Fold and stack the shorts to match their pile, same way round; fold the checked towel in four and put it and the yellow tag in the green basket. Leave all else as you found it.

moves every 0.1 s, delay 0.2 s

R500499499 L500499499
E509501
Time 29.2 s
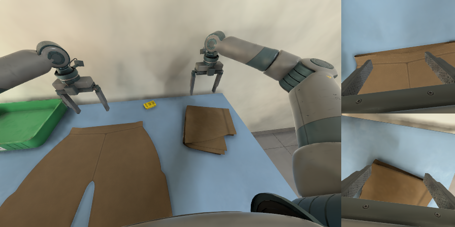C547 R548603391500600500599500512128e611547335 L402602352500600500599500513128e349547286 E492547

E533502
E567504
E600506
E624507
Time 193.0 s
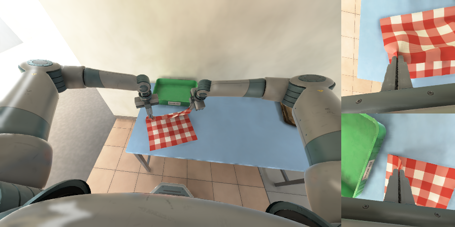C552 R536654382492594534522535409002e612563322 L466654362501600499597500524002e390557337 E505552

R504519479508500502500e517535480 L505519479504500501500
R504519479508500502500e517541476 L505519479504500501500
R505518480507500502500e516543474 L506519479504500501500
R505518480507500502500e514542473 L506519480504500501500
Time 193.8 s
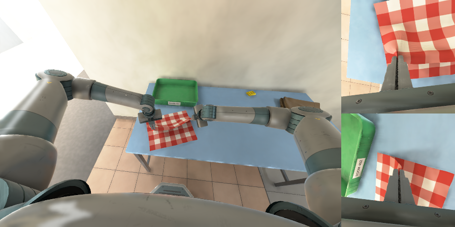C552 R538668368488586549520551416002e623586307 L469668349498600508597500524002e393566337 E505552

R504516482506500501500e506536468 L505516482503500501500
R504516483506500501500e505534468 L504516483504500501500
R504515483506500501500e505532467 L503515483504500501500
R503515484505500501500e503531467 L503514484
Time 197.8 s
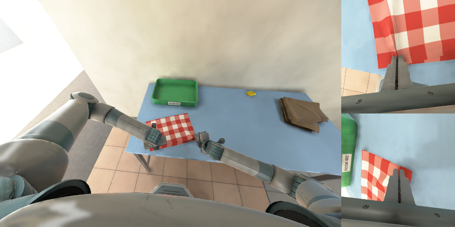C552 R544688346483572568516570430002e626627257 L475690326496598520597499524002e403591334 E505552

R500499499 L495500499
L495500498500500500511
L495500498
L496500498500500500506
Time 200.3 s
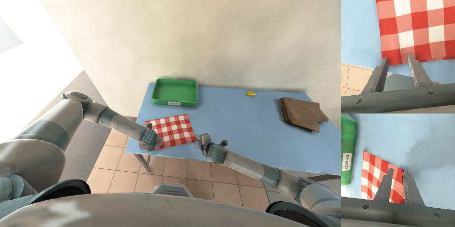C552 R545685340484573567517569429024e629626253 L469688324495598520597500524048e397589333 E505552

R501480494485500496507 L500474496495500499500
R500478495484500496500 L501474495495500499500e496479506
R500477495484499496506 L501474495495500499503e496479505
R500476495485499496500 L502476495496500499500e497481505
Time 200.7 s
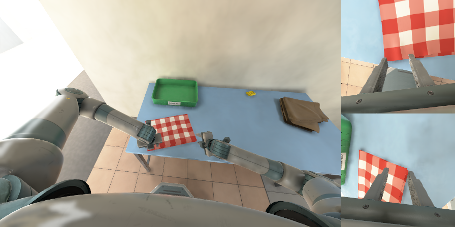C552 R546679337486581557518558421046e631622260 L469679323496599517597500524052e395583334 E505552

R501477495486500496504 L502478495496500499500
R500480495488500497500 L502482496496500499500
R500483496491500497500 L501485497
R500489498
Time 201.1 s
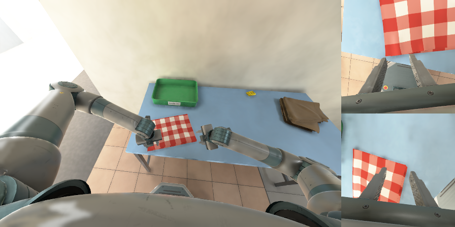C552 R546672336490591541521542412056e629617271 L470671322498599511597500524055e394577335 E505552

L500495498499500500500
R500498499499500500500
hold
hold
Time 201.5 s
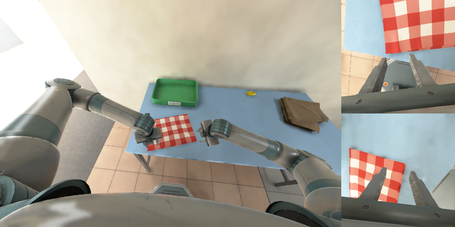C552 R547667335492594534522535409056e628616276 L470667321498600509597500524055e394574336 E505552

hold
R497500498500498499500 L501499504
R495500498500495498500 L501499509
R492500497499492497500 L502499515499500499500
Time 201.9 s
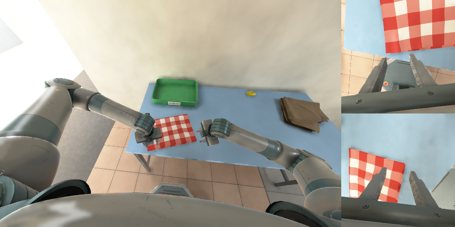C552 R546667335492594533522534409056e628616277 L470667321498600508597500524055e393574336 E505552

R490499497499491496500 L502500518
R488499496498489496500 L503500521498500499500
R487500496498488495500 L503500524e501491503
R486501496498486495500 L504500526498500499500e503489504
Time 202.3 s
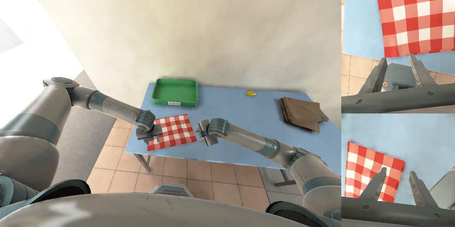C552 R544667334492595531531532411056e626616279 L471667326499600507597500524055e393573336 E505552

R485501496498485494500 L504500527498501499503
R484501496498484494500 L505501528497501499500
R483502495498484493500 L505501530
R482502496498483493500 L506502531498500500500
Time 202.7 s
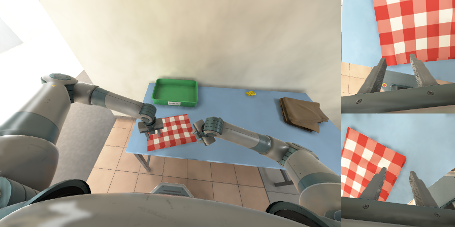C552 R539668333493596528548527416056e623615284 L472668335499600504597500523058e394570337 E505552

R481503496497482493500e481496523 L506502531498500499500
R481503496497481493500e481494524 L506502531497500499500
R480504496497480493500 L507503531497501499500
R480504497497480492500 L507503531497501499500
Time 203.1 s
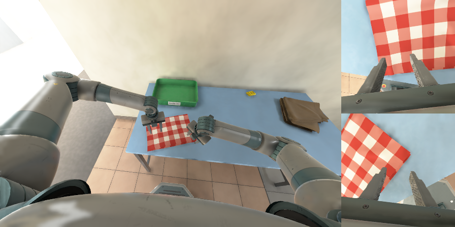C552 R533669332496597524566520428056e617615291 L474669346500600501597500523058e396569338 E505552

R480504497497480492500 L508504530497501499500
R480504498497480492500 L508504530
R480505498497480493500 L508504529498500499500e519502507
R481505499497480493500 L508504528498500499500
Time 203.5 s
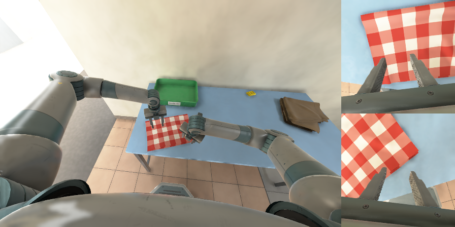C552 R526671331500598520583511445056e609614298 L477670357501600497598500522058e400569339 E505552

R481505499498480493500 L508504527498501499500
R480505500499480495500 L509505526498501500500
R479505500499481497500e483493514 L510506525
R480506501500481499500 L512507523
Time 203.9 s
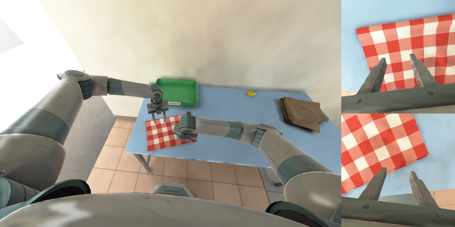C552 R519673331504598517594502466056e601612305 L480672367502600493598499521058e406570341 E505552

R481506502500481500500 L513508521
R482508501500482500500 L514508519
R482508501500483500500 L514509517
R483508500500484500500 L513509516
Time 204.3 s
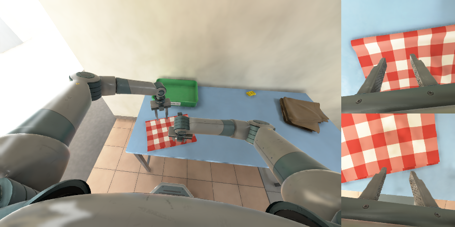C552 R512676332502598517599500489056e595611309 L484675375501600492598500521058e414572343 E505552

R484507501500485501500 L513509514
R487506501500487501500 L512508512
R488506500500488501500 L512507510
R489505500500490500500 L510506509
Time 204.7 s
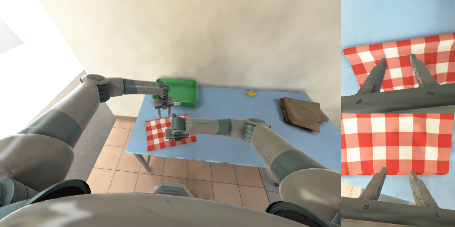C552 R507678332499599517600500506056e592610311 L488678380501600492598500521058e421576344 E505552

R491504499500492500500 L508505507
R494502499500495500500 L505503504
hold
hold
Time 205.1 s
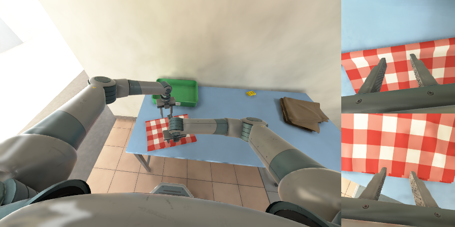C552 R503680333497599517598500519056e589610312 L492681384501600492598500521058e427578344 E505552

hold
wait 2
R500503499501500500500 L500501499
R500506499 L500505499
R500510499502500500500 L500509499
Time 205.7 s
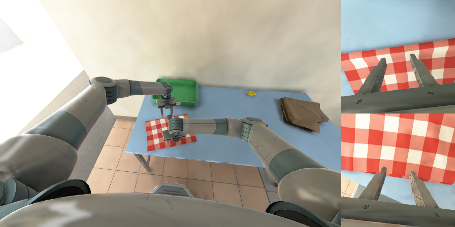C552 R502681333496599517598500521056e589610312 L492681384502600493598500521058e428579344 E505552

R500512498e501503497 L499512499
R500515498502500501500e501505496 L499514499
R501516498502500501500 L500515499
R501517498502500501500 L500515498e509509498
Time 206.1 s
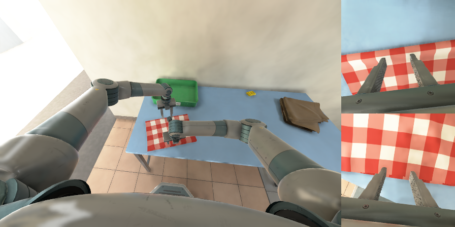C552 R502684333496598518598500521056e589611311 L492685385501600493598500521058e429581343 E505552

R501515499502500500500 L500514498
R500513499502500500500 L500512499
R500510498 L499510499
hold
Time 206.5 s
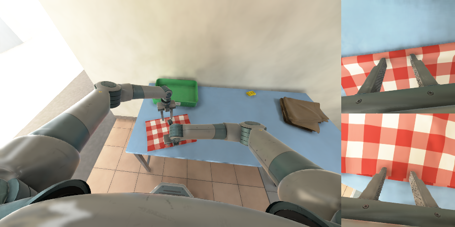C552 R503689332495598520598501520056e589613309 L492689384502600493598500521058e431583343 E505552

R500503498501500500500 L500502499
hold
R500503499500500500496 L500501499500500500494
hold
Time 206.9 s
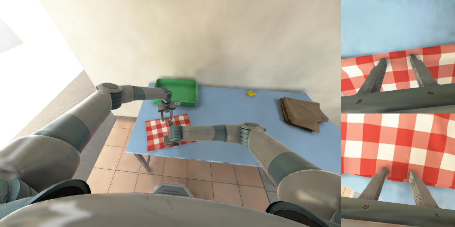C552 R503692333495597522598500521056e589615309 L492692385502600493598500521058e432585342 E505552

hold
hold
R500503499500500500494 L500501499500500500494
hold
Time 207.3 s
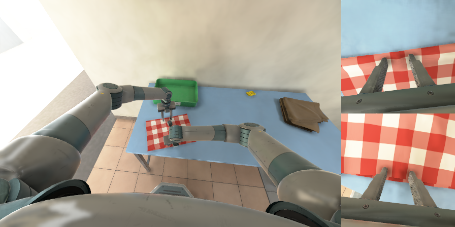C552 R502691333495597522598500521053e589615309 L492692385502600493598500521052e432585342 E505552

R501503499500500500494 L500500499500500500494
hold
R501503499500500500494 L499500499500500500495
hold
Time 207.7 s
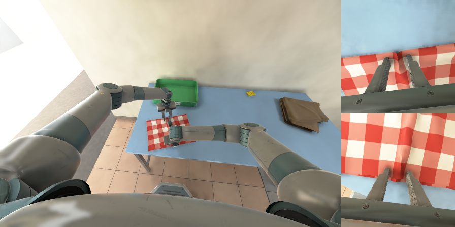C552 R502691333495597522598500521041e589615309 L492692385502600493598500521040e432585342 E505552

hold
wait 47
R501503499500500500494 L500500498500500500494
hold
hold
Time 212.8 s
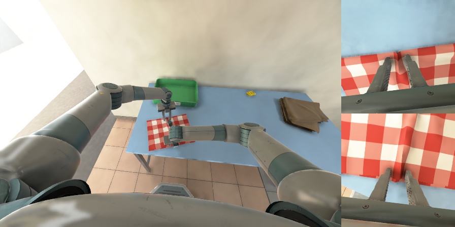C552 R502691333495597522598500521035e589615309 L492692385502600493598500521035e432585342 E505552

hold
R500502498500500500494 L499500499500500500494
hold
R500502498500500500494 L499500499500500500494
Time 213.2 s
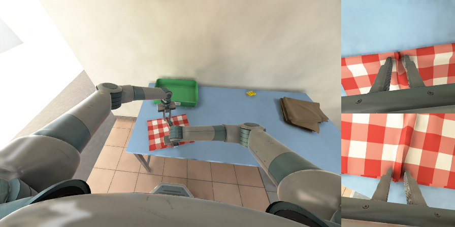C552 R502691333495597522598500521029e589615309 L492692385502600493598500521029e432585342 E505552

hold
R501502499499500500494 L500500499500500500494
hold
hold
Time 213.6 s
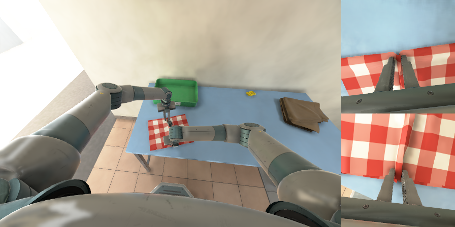C552 R502691333495597522598500521014e589615309 L492692385502600493598500521012e431585342 E505552

R501502499500500500500
R500502499500500500495 L500500498500500500496
hold
R500502499500500500494 L500500498500500500495
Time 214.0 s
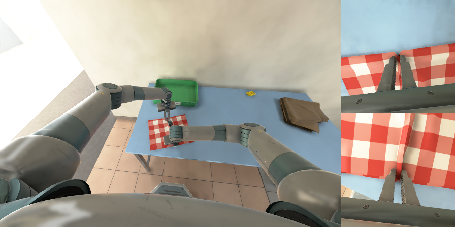C552 R503691333495597522598500521012e589615309 L492692385502600493598500521006e432585342 E505552

R500502499500500500494
R501502499500500500494
hold
hold
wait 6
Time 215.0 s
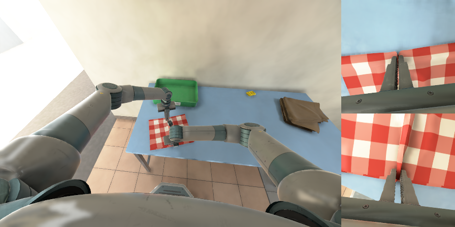C552 R502691333495597522598500521011e589615309 L492692385502600493598500521004e431585342 E505552

R500498499 L499496499
R500493498 L499491499
R500487499 L499485499
R500482499499500500500 L500481499
R501478499 L500477499
R500476499e500487510 L500475499
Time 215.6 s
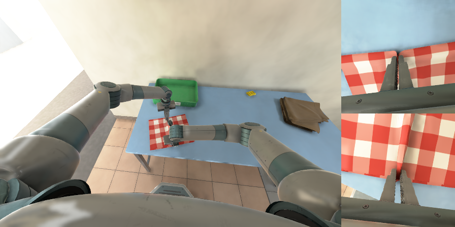C552 R502689332495597522598500521011e589614308 L492689384502600493598500521004e430584342 E505552

R500474499499500499500 L500473499
R500472499498500499500 L500471499e496482505
R500470499 L500470498
R500468499 L500468499
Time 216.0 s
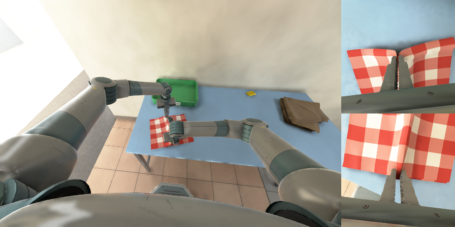C552 R502681332495598521598500521011e590610311 L492681385502600494598500521004e427579344 E505552

R500467499499500500500 L500467498
R500467499498500499500 L500466499
R500467499 L500466499
R500467499498500499500 L500466499
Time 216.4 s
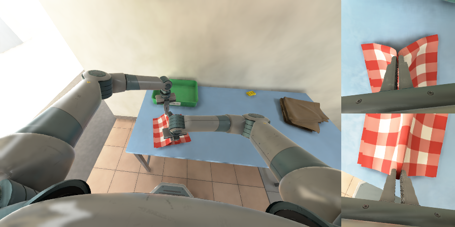C552 R503670332496598519598500521011e590606315 L492670384502600494598500521004e425572345 E505552

R500467499e499481511 L500467498e498481503
R501467499498500500500 L500467499e498479503
R500469499 L500468499
R500470499 L500469499
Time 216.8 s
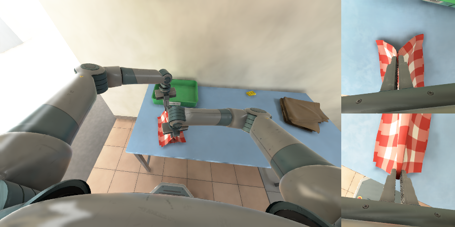C552 R503659332496598517598500521011e589601318 L492659384502600494598500521004e422566346 E505552

R500472499499500499500 L500471499
R500473499499500499500 L500473499
R500476499 L500476498
R500478499499500500500e500479509 L500478499
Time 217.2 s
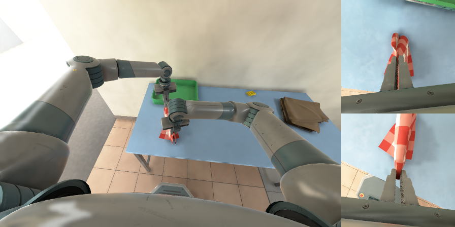C552 R503650332496599515598500521011e589595322 L492650385502600494598500521004e420559346 E505552

R500482499e502475510 L500481499
R501485499499500500500e502475509 L500485499
R501491499e502486505 L500490499
Re501493502
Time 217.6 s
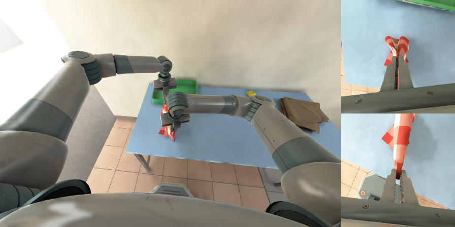C552 R503642332497599514598500521011e588589325 L492642385502600493598500521004e419555347 E505552

hold
R500499499
hold
hold
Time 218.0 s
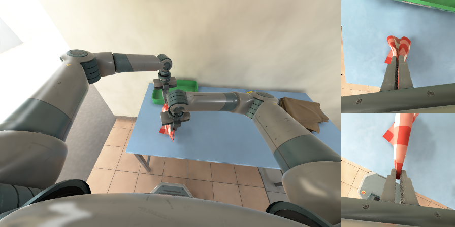C552 R503641332497599514598500521011e588585326 L492640385502600493598500521004e419554347 E505552

hold
hold
hold
hold
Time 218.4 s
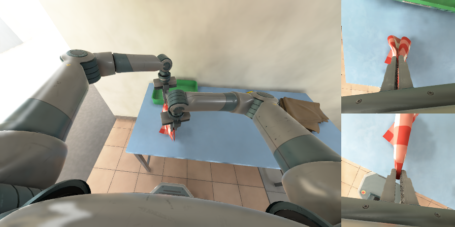C552 R503641332497599514598500521011e588585326 L492640385502600493598500521004e419554347 E505552

hold
R506498503500498500500 L500501501
R512498508499497499500 L499504503501500499500
R519498513499495499500 L499508506502501499500
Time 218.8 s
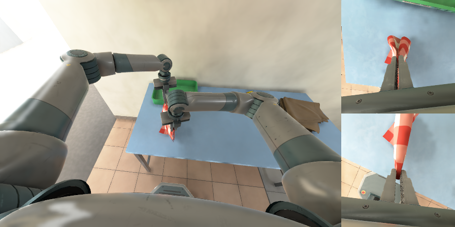C552 R503641332497599514598500521011e588585326 L492640385502600493598500521004e419554347 E505552

R523498517498494498500 L499510508502501498500
R527498520499492498500 L498512510503502498500
R529497524498492498500 L497513511503502498500
R530498527498491498500 L496515512503502498500
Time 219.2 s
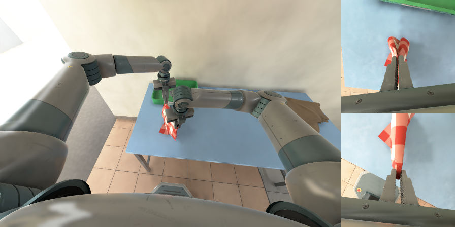C552 R508640336497599512597499526011e594583325 L492643387503600495598498520004e419555346 E505552

R530497530498490498500 L497516513503502497500
R527498533499489498500 L497517514504502497500
R525498536499489497500 L496519516504503497500
R518499539499489498500 L496519516505503497500
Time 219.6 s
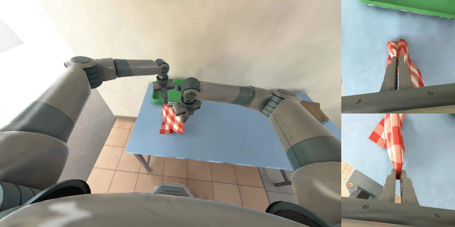C552 R519640347499600509593498537011e602579323 L490649392506600498598494517004e418559346 E505552

R513499541499489499500 L495519517505503497500
R508500543499488502500 L495520516505503497500e503513499
R505500544499488504500 L495520516504503497500
R504501545500489505500 L496520516504503497500
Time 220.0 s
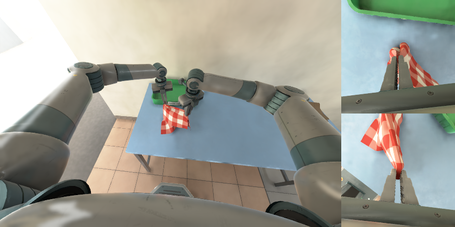C552 R525640361499600507587497550011e604575323 L489656397510599502599490513004e418564345 E505552

R503501544500490505500 L496519516504502497500
R502501544501490505500e487496507 L496518515504502497500
R502501543501490505500 L496517514504502497500
R502502541501491505500 L496517513504503498500
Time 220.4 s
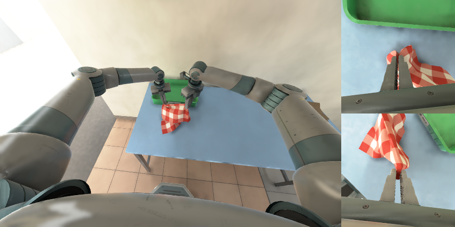C552 R527640376493600505579503561011e602574324 L488662403514599506598486510004e418568345 E505552

R502502538500491504500 L496515513504503498500
R501502535500492504500 L496514511504502498500
R502502532500493503500 L496513510503502499500
R501501527501495502500 L496511508503502499500
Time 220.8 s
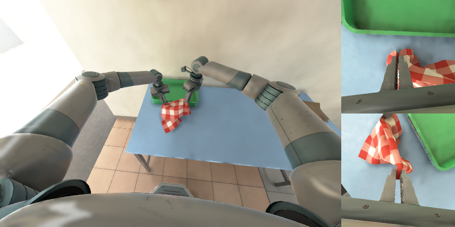C552 R527642390486599503571508570011e597573326 L487668408517598509598482506004e419573344 E505552

R502500522501496502500 L496510506
R502498513 L496507503
R502498506
hold
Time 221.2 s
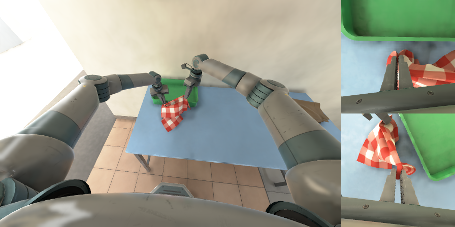C552 R527643400482598501566511575011e590573329 L487672411520597511598480504004e420576343 E505552

hold
hold
hold
hold
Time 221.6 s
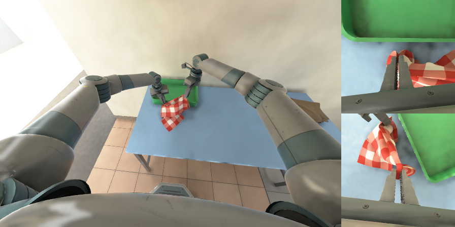C552 R527643401482598502565511575011e589573329 L487672412520597511598480504004e421577343 E505552

hold
hold
hold
hold
